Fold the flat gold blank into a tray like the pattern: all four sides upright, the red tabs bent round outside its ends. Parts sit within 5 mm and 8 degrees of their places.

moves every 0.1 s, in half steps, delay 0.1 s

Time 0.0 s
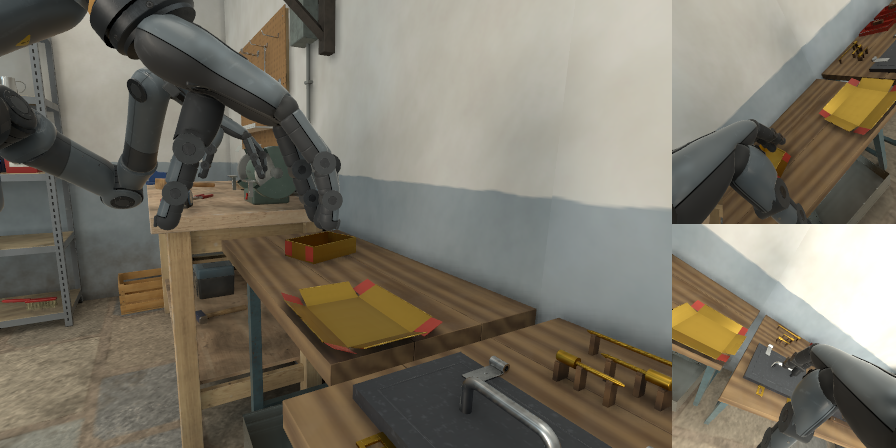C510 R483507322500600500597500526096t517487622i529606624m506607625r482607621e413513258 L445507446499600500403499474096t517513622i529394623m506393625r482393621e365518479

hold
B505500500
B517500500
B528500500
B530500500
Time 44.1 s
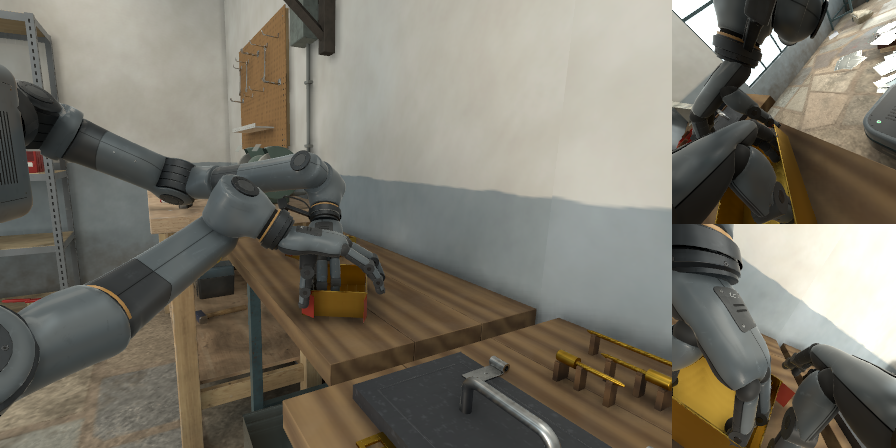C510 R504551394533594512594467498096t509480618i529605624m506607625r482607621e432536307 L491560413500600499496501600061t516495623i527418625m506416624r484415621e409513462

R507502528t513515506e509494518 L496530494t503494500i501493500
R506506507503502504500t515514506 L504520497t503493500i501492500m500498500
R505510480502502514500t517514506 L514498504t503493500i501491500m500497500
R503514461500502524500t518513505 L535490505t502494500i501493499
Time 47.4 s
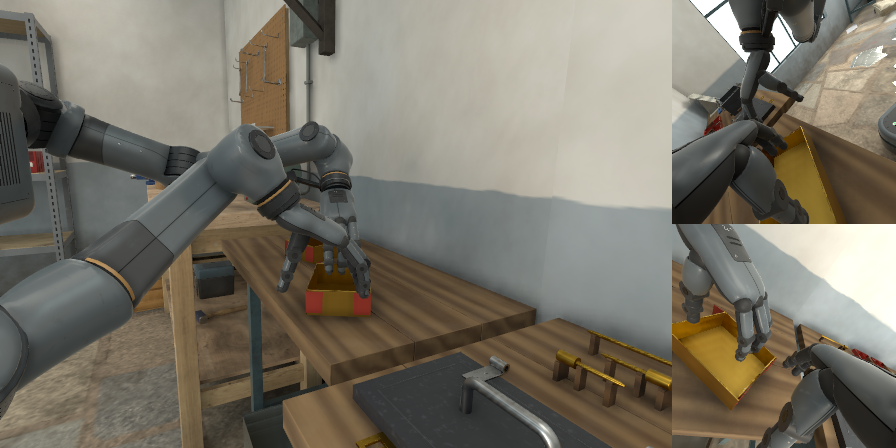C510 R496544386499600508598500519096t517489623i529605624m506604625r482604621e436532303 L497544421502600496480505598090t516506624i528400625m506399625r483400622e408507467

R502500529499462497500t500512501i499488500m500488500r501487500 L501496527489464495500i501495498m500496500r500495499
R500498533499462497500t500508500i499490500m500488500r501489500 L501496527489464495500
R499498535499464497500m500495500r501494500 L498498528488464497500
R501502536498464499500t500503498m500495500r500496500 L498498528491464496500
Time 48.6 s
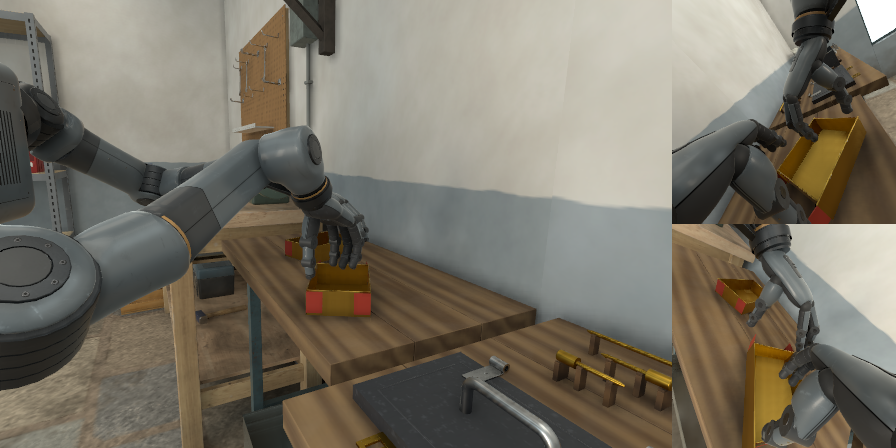C510 R496544408498600502555499583062t517507624i527584625m506585625r484586621e445523310 L498542436521596483418527551096t517513622i529398625m506393625r482394621e383518479

R502506534500464500500m500502500 L499502517491464496500
R501506531500464500500 L498504514491464496500
R500504529499464497500 L499506513488464497500
R500504520499472497500 L498504510493470497500
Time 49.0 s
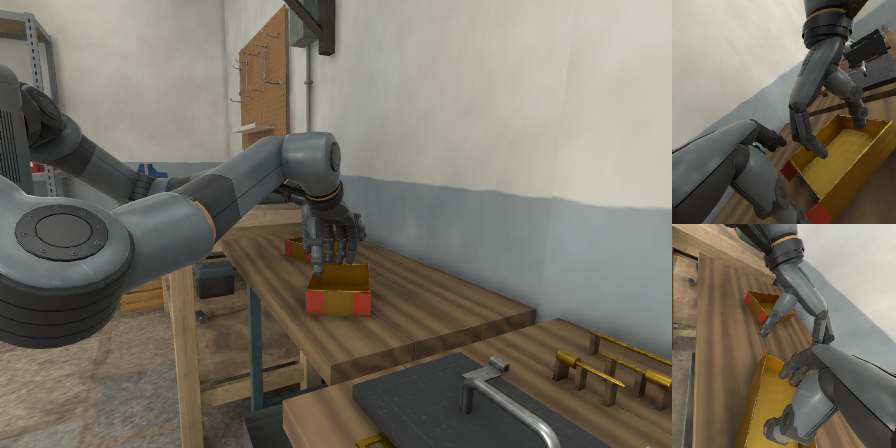C510 R497545417499600501527500596059t517509624i527585625m506585624r484586621e449517318 L498543441529594483408533521096t517513622i529398625m506393625r482393621e376526476

R500502509500486500500 L498502504496486498500
hold
hold
hold
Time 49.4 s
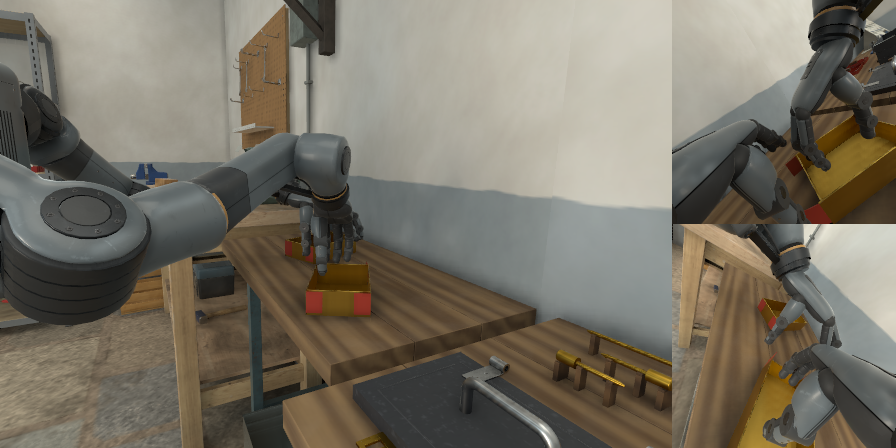C510 R496546419500600500518500598060t517509624i527585625m506585624r484586621e450516320 L497543442532593483407534511096t517513622i529398625m506393625r482393621e375528474

hold
R499528502498498499500 L504518502500498500500
R496554503 L507536503500496500500
R489564506500498500500 L506544501
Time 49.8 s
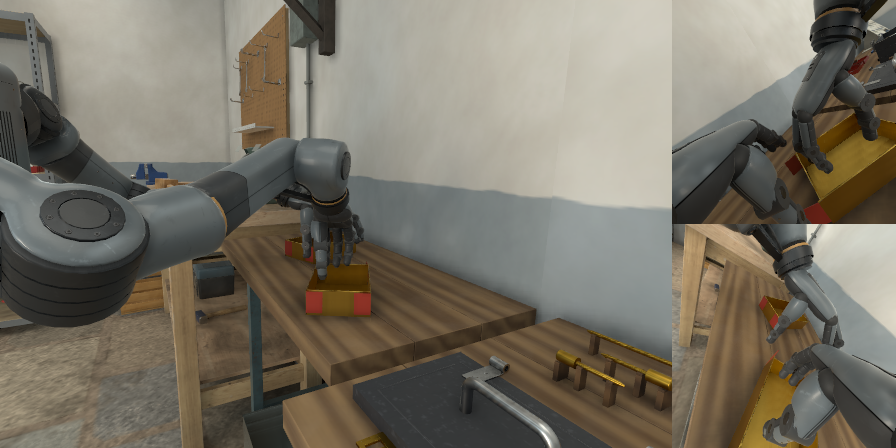C510 R496550419500600499517501599060t517509624i527585625m506585624r484586621e449517320 L498546442532593483407534510096t517513622i529398625m506393625r482393621e375528474

R480560506 L505536498
R480550504 L510522498
R488538503 L520506496
R490530502 L530500497
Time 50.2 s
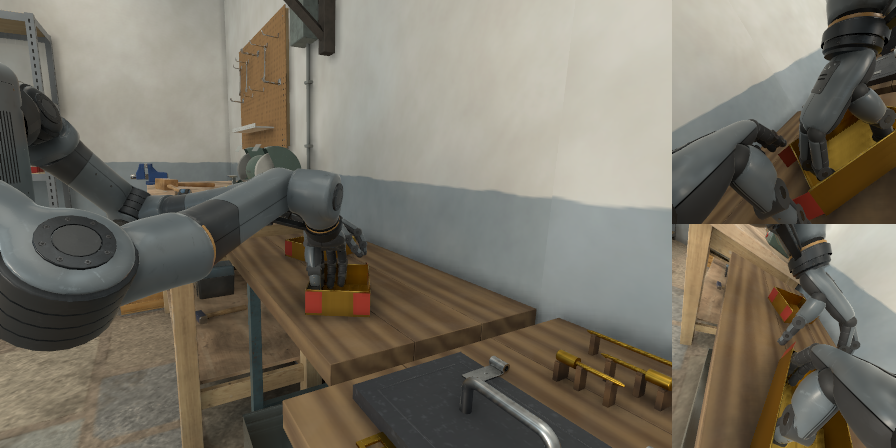C510 R493559420500600501517499599060t516508624i527584625m506585624r484585621e446522320 L500552442532593483407534510096t517513622i529398625m506393625r482393621e375531472

R491530500t501500500 L537502497
L535504496
L529504489t500494503
R496530500t502501501i500501500 L523504480t500489504
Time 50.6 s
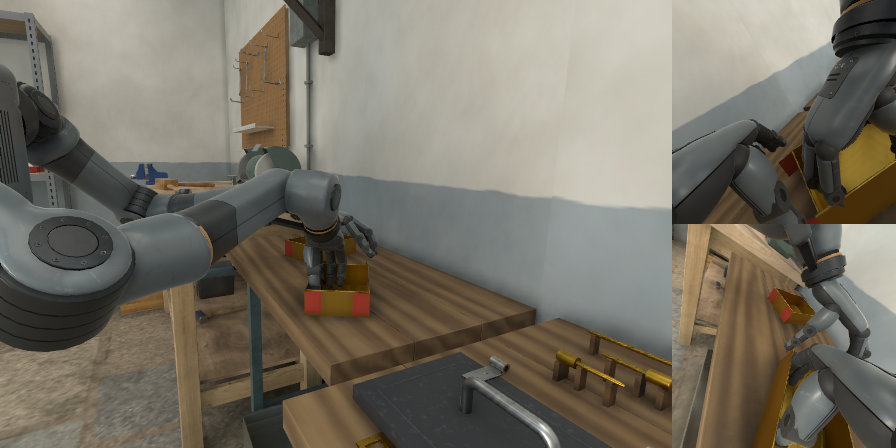C510 R493559420501600501517499599061t515508623i527584625m506585624r484585621e446522320 L506552441532593483406534510096t517522618i529398625m506393625r482393621e381530470

R497530501 L515504472t501486506
R498530504t503502501 L510504469t503484507
R497530505i500502500 L508504468t506483507
R497530505i500503500 L506504472t509484506
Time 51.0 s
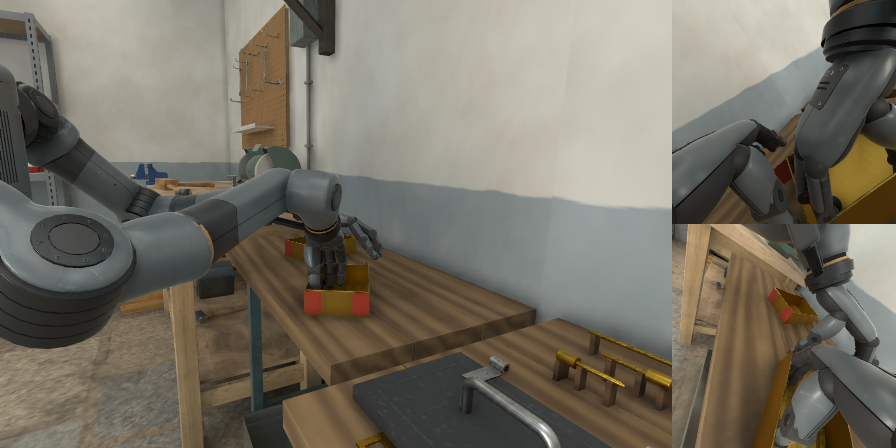C510 R493559421500600501517499599061t516506624i527583625m506584624r484585621e446522320 L507552437532594484406534511096t510518619i529398625m506393625r482393621e384531468

R500526504 L507504481497498501500t512484506
R509508500t503504500i500504499 L511508505498498508500t514485506
R521490492t503505500m500503500 L515512529500498518500t516487505
R549490490 L512518545507500528500t514490504
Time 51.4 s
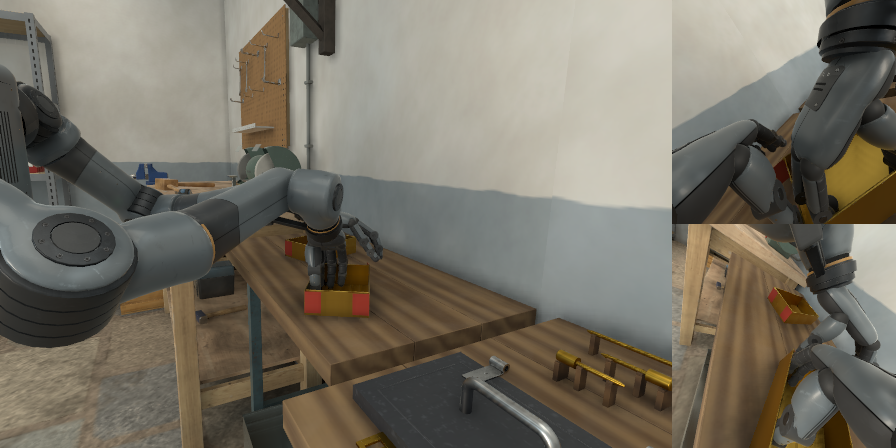C510 R494559420500600501517499599061t518508624i527586624m506584624r484585621e446522320 L508552437527595484405529512096t515508623i529398625m506393625r482393621e385530468

R565498493t500501500i500500501 L501518549512500532500t506499501
R547518498t498498500i500498501m500500501 L494514532511500534500t496508498
R522532501m500499500 L491512515508502530500t493510497
R509530500 L480508504504502520500t494509497i500496499
